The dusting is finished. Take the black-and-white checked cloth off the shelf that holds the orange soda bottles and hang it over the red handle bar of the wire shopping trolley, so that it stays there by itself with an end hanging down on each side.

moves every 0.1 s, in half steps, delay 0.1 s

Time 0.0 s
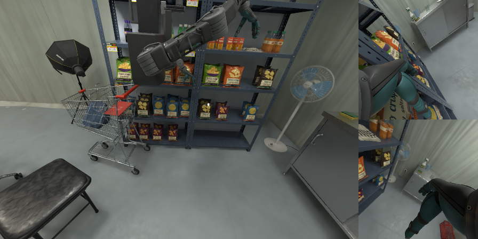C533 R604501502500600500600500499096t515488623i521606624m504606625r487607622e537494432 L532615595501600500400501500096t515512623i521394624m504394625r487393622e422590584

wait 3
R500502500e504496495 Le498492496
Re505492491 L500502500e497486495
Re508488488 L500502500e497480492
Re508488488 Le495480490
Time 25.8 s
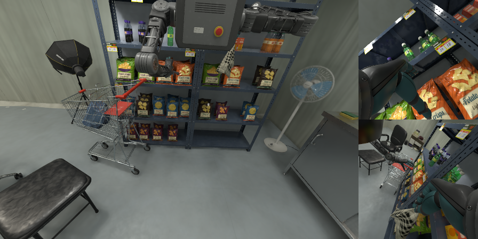C533 R610511570500600500404500528000t512541625i522547625m504550627r488547622e679484491 L485570573500550587499587450096t515512623i521394624m504394625r487393622e460539437

R432502518499460502500
R436502516499460502500
R439502516502462501500
R446500514502468501500e480476570
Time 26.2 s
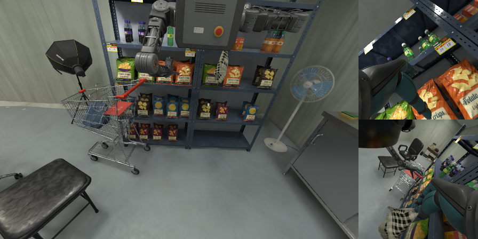C533 R597511574500600499400500500000t512541625i522547625m504550627r488547622e678480509 L485570573500550587499587450096t515512623i521394624m504394625r487393622e460539437

R453500512500472500500e483482559
R464500509500478500500e481484550
R471502507500482500500e487492536
hold
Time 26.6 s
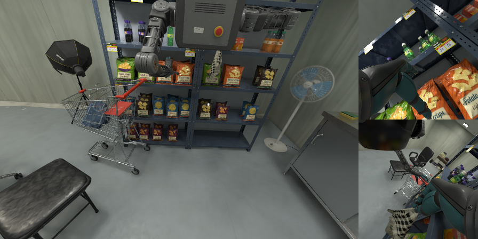C533 R588512576500600500402500482000t512541624i522547625m504551627r488547622e674476522 L485570573500550587499587450096t515512623i521394624m504394625r487393622e460539437

R493500502
R500500500
R500500500
hold
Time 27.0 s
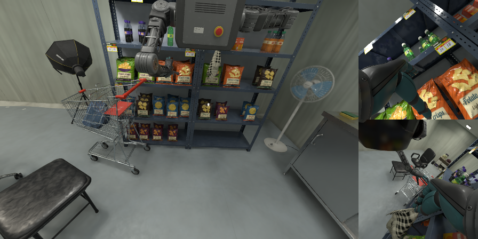C533 R587511577500600500402500479000t512541624i522547625m504551627r488547622e673476524 L485570573500550587499587450096t515512623i521394624m504394625r487393622e460539437

hold
B500503499
B500508498
B500514497
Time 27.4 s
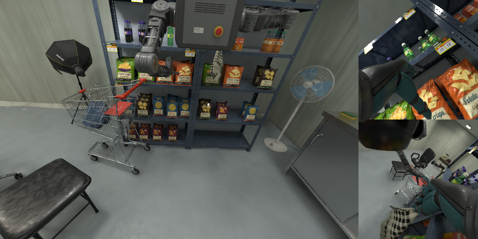C533 R586511577500600500402500480000t512541624i522547625m504551627r488547622e673476524 L485570573500550587499587450096t515512623i521394624m504394625r487393622e460539437

R498500499500498500500 B499520496
B499526494
B500531493
B500536492
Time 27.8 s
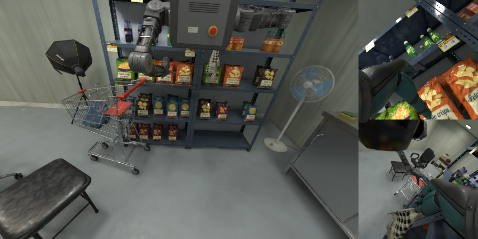C533 R579511575500600500402500480000t512541624i522547625m504551627r488547622e666476522 L477570573501550587499587450096t515512623i521394624m504394625r487393622e452539438

R499500502 B499541491
B498546490
B498551489
B498555488
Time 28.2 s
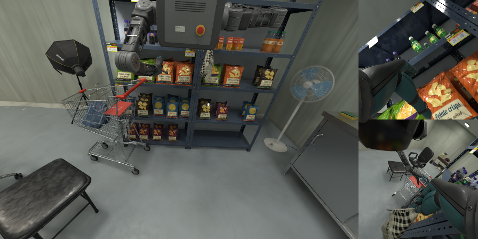C533 R564511574500600500401500483000t512541624i522547625m504551627r488547622e651476519 L463570575503550587497587451096t515512623i521394624m504394625r487393622e435539440

B497559487
B496563486
B496567485
B495570485
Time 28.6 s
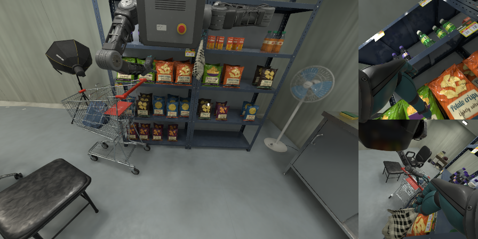C533 R543512572500600500401500486000t512541624i522547625m504551627r488547622e628476514 L442570577507550587496587451096t515512623i521394624m504394625r487393622e410539443

B493572484
B492574484
B492576483
B491578483
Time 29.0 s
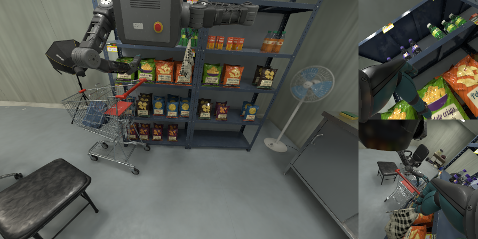C533 R518511570500600500400500491000t512541625i522547625m504550627r488547622e601476508 L417570579510550586493587451096t515512623i521394624m504394625r487393622e379539446

B489579483
B488580483
B488580482
B487579482
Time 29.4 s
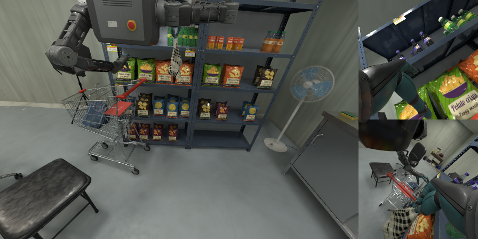C533 R489512567500600500400500496000t512541625i522547625m504550627r488547622e570476502 L389570580515550586491587451096t515512623i521394624m504394625r487393622e345539450

B485578482
B484577483
B484576483
B484574484
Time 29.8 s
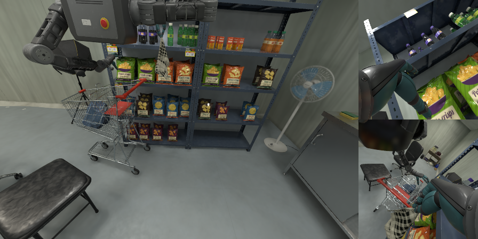C533 R461511563500600500400500501000t512541625i522547625m504550627r488547622e538476494 L362570582519550585489587452096t515512623i521394624m504394625r487393622e311539454

B484571484
B483568485
B483564485
B483561486
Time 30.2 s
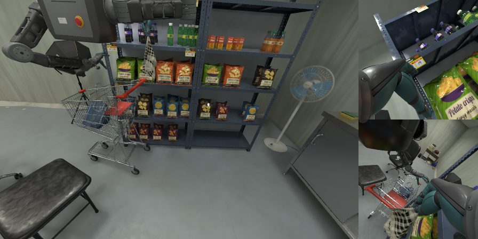C533 R436511561500600500400500505000t512541625i522547625m504550627r488547622e509476488 L337570584523550584486587452096t515512623i521394624m504394625r487393622e280539459

B484558487
B484554488
B485549489
B486544490
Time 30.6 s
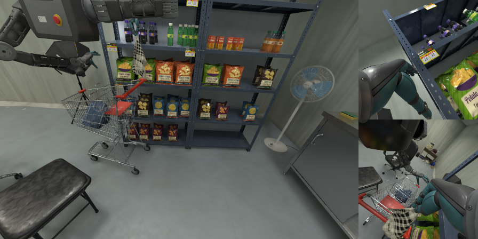C533 R414512558500600500400500509000t512541625i522547625m504550627r488547622e484476483 L316570584526550583485587453096t515512623i521394624m504394625r487393622e255539462

B488539491
B489535492
B490530493
B491524494
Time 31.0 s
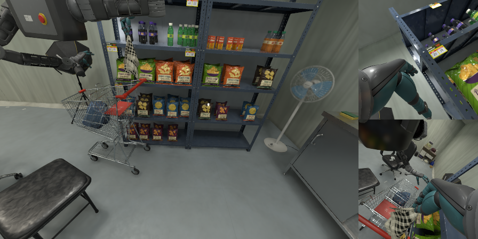C533 R400511556500600500401500511000t512541625i522547625m504550627r488547622e467476479 L303570585528550582484587453096t515512623i521394624m504394625r487393622e237539464

B493519495
B496514497
B498508498
hold
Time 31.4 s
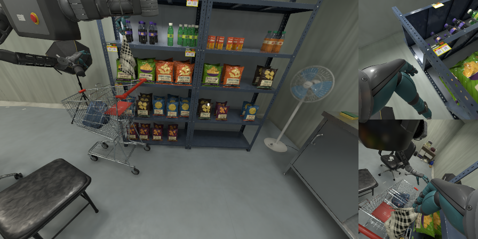C533 R393512555500600500401500512000t512541625i522547625m504550627r488547622e458476477 L296570585529550582483587453096t515512623i521394624m504394625r487393622e228539465

hold
hold
hold
hold
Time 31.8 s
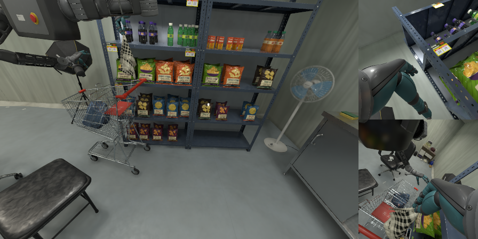C533 R393511555500600500401500512000t512541625i522547625m504550627r488547622e457476477 L296570585529550582483587453096t515512623i521394624m504394625r487393622e227539466

hold
hold
hold
hold
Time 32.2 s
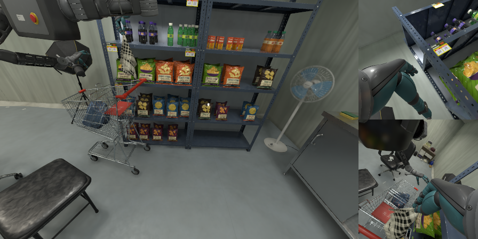C533 R393511555500600500401500512000t512541625i522547625m504550627r488547622e457476477 L296570585529550582483587453096t515512623i521394624m504394625r487393622e227539466

hold
hold
hold
hold
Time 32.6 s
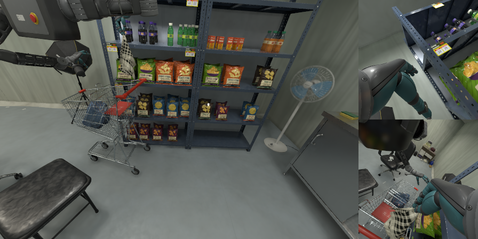C533 R393511555500600500401500512000t512541625i522547625m504550627r488547622e457476477 L296570585529550582483587453096t515512623i521394624m504394625r487393622e227539466

hold
hold
hold
hold
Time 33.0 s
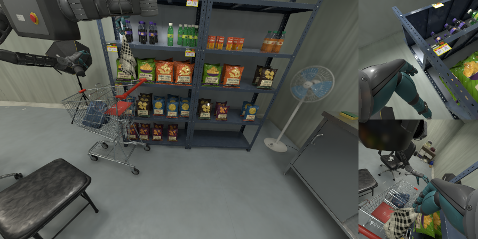C533 R393511555500600500401500512000t512541625i522547625m504550627r488547622e457476477 L296570585529550582483587453096t515512623i521394624m504394625r487393622e227539466

hold
hold
hold
hold
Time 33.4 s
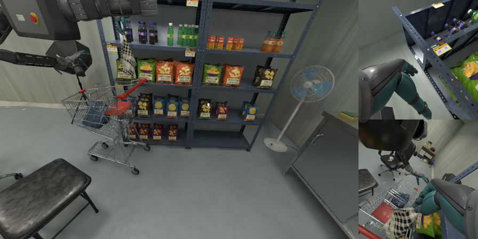C533 R393511555500600500401500512000t512541625i522547625m504550627r488547622e457476477 L296570585529550582483587453096t515512623i521394624m504394625r487393622e227539466

hold
hold
hold
hold
hold
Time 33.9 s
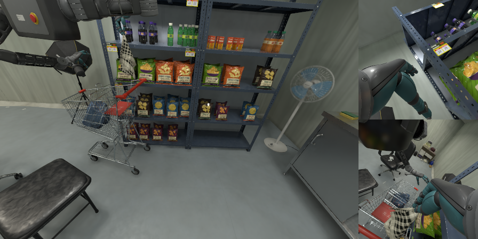C533 R393511555500600500401500512000t512541625i522547625m504550627r488547622e457476477 L296570585529550582483587453096t515512623i521394624m504394625r487393622e227539466

hold
hold
hold
hold
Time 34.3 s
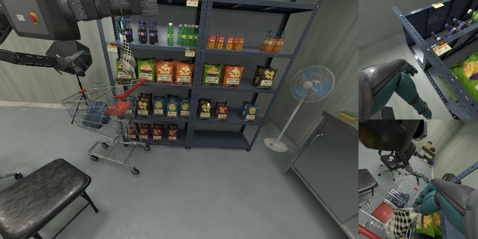C533 R393511555500600500401500512000t512541625i522547625m504550627r488547622e457476477 L296570585529550582483587453096t515512623i521394624m504394625r487393622e227539466

hold
hold
R494516500
R487536502
R482558503
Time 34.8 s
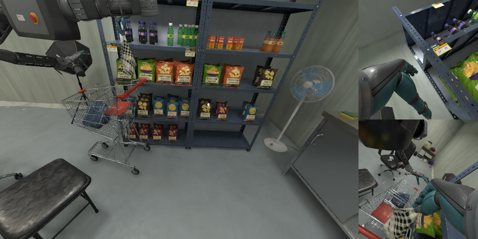C533 R393513555500600500401500512000t512541625i522547625m504550627r488547622e457476477 L296570585529550582483587453096t515512623i521394624m504394625r487393622e227539466

R483570504
R485582503
R483588501
R473586504e497514521
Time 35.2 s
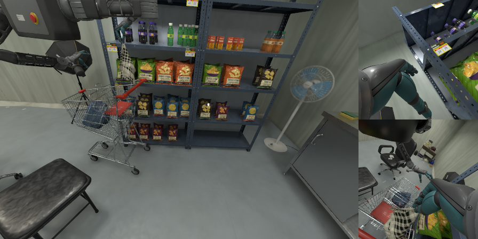C533 R389528556500600500401500512000t512541625i522547625m504550627r488547622e457479479 L296570585529550582483587453096t515512623i521394624m504394625r487393622e227539465

R465582507
R469582505
R483586501
R504586498
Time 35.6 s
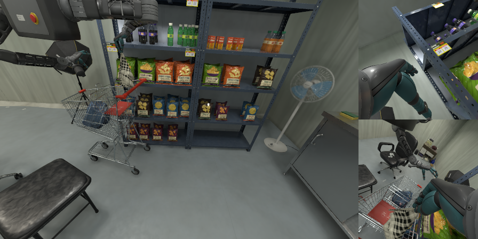C533 R383545557500600499401500512000t512541625i522547625m504550627r488547622e457483484 L296570585529550582483587453096t515512623i521394624m504394625r487393622e227539465

R523584498
R534584495e500518494
R538584493
R541582493
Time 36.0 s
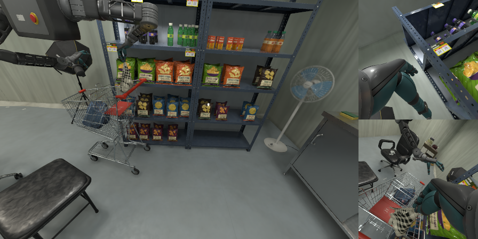C533 R388563556500600500401500512000t512541625i522547625m504550627r488547622e457488485 L296570585529550582483587453096t515512623i521394624m504394625r487393622e227539465

R543580492
R553570490
R566556491
R579532488
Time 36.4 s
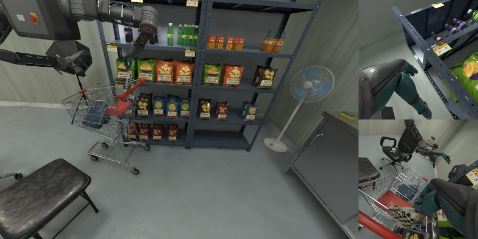C533 R398578554500600500401500512000t512541625i522547625m504550627r488547622e457492483 L296570585529550582483587453096t515512623i521394624m504394625r487393622e227539465

R585514486
R590510484
R590516484e501494480
R585526486
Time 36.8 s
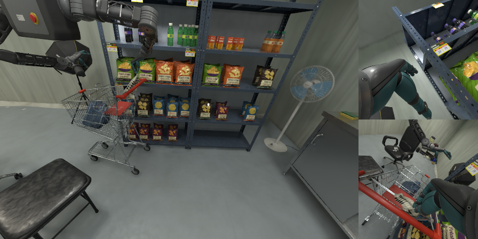C533 R415582551500600500401500512000t512541625i522547625m504550627r488547622e457493476 L296570585529550582483587453096t515512623i521394624m504394625r487393622e227539466

R581536488
R571554487
R563562491
R552572492
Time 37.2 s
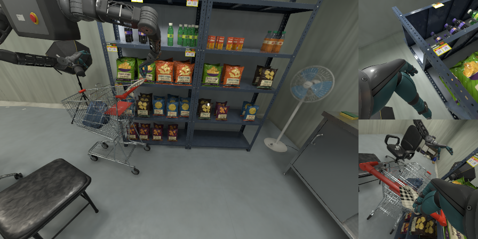C533 R430590549500600500401500512000t512541625i522547625m504550627r488547622e457494475 L296570585529550582483587453096t515512623i521394624m504394625r487393622e227539466

R542580494
R525586495
R514584499e489536541
R503578500e487534536
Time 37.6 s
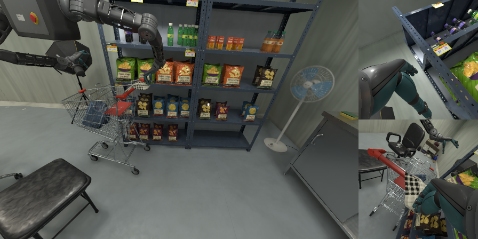C533 R438606548500600500401500512000t512541625i522547625m504550627r488547622e456500480 L296570585529550582483587453096t515512623i521394624m504394625r487393622e227539465

R496566502e487532531
R492550501e487528521
R494536500e491520516
R497520500
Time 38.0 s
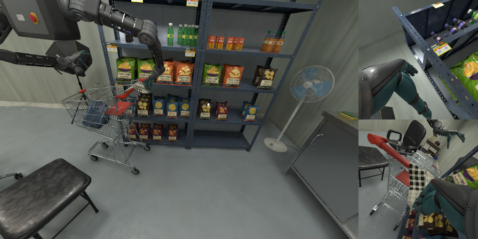C533 R437619548500600500401500512000t512541625i522547625m504550627r488547622e453507487 L296570585529550582483587453096t515512623i521394624m504394625r487393622e227539465

hold
hold
hold
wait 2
R500482500
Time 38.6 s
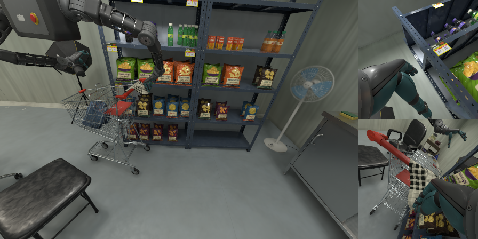C533 R437620548500600500401501512000t512541625i522547625m504550627r488547622e453508488 L296570585529550582483587453096t515512623i521394624m504394625r487393622e227539465

R497462500
R497440500
R496426502
R490410502
